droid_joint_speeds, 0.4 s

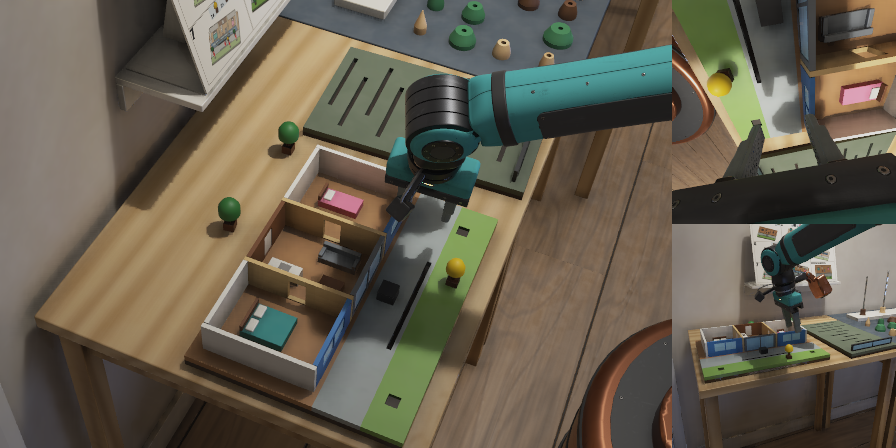R joints 2 -2 113 -17 70 108, 612 -81 865, -2 -27 -96, 97 -24 4, 50. Camera 702 810 1830, 2 -66 -75, -99 -9 5

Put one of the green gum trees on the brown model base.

[0.26, 0.22, -0.25, -0.05, -0.15, -0.11, 0.55]
